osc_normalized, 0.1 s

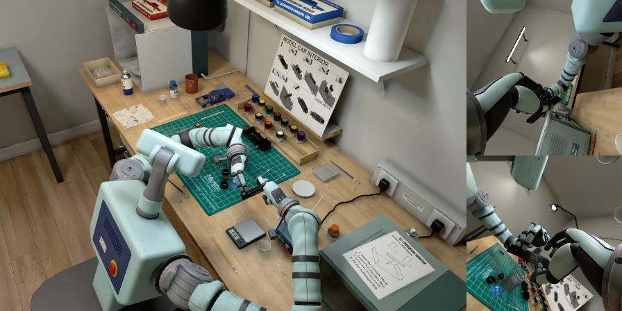R 460 -116 1049, 12 75 -65, -5 66 75, 19, tips 14 17 91, 14 62 92, 5 37 62. L 429 -84 1030, 4 -72 -69, 55 59 -59, 0, tips 12 -34 104, 20 -43 106, 5 -44 105. Base. Camera -71 -731 1889, 43 62 -66, 84 -54 3

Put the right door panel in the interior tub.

[-0.010, -0.040, 0.035, 0.000, 0.000, 0.000, 0.52, 0.000, 0.000, 0.000, 0.000, 0.000, 0.000, 0.000, 0.000, 0.000, 0.000, 0.000, 0.000, 0.000, 0.000, 0.000, 1.00, 0.000, 0.000, 0.000, 0.000, 0.000, 0.000, 0.000, 0.000, 0.000, 0.000, 0.000, 0.000]
